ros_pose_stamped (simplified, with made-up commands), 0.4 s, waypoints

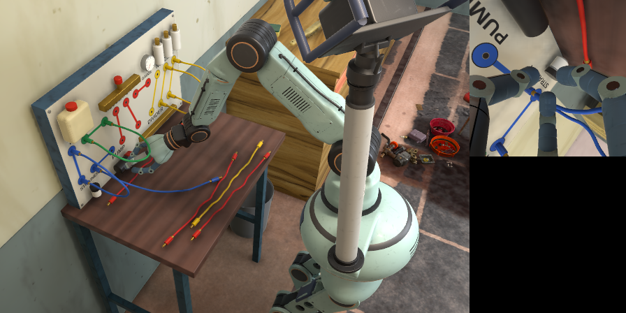R 609 154 927, 70 46 -55, -66 71 -24, 20, tips 0 -18 146, 16 9 147, -16 9 146. Base. Camera -132 911 1948, 32 -64 -70, -89 -45 1
pose: {position: {x: 0.6095, y: 0.1542, z: 0.9267}, orientation: {x: -0.376, y: 0.796, z: 0.069, w: 0.470}}
gripper: {position: 0.0201}
thumb: {thumb_x: 0.0000, thumb_y: -0.0177, thumb_z: 0.1464}
index: {index_x: 0.0156, index_y: 0.0092, index_z: 0.1468}
middle: {middle_x: -0.0159, middle_y: 0.0091, middle_z: 0.1460}
base: {forward: 0.0000, left: 0.0000, turn_left: 0.000}

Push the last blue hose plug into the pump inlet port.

pose: {position: {x: 0.5738, y: 0.1178, z: 0.9019}, orientation: {x: -0.276, y: 0.915, z: 0.014, w: 0.294}}
thumb: {thumb_x: 0.0000, thumb_y: -0.0178, thumb_z: 0.1464}
index: {index_x: 0.0155, index_y: 0.0092, index_z: 0.1468}
middle: {middle_x: -0.0162, middle_y: 0.0085, middle_z: 0.1461}
base: {forward: 0.0001, left: 0.0000, turn_left: 0.000}
